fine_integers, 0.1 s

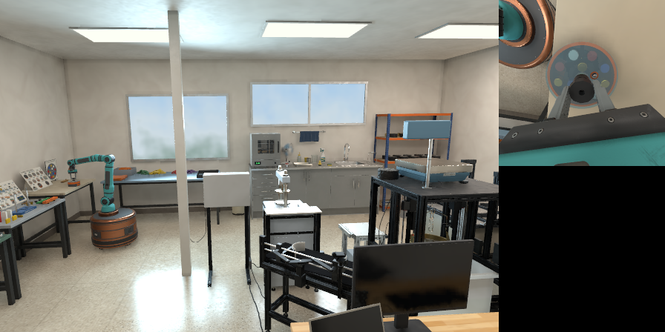R 486 -186 107, 0 0 -100, 98 21 0, 41. Base. Camera -509 4426 897, -33 -93 -16, -94 33 -1
48643,-18649,10711,-19787,-24383,61,4113,0,0,0

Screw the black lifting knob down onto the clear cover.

48582,-18563,10698,-26554,-16716,57,3013,-1,5,2
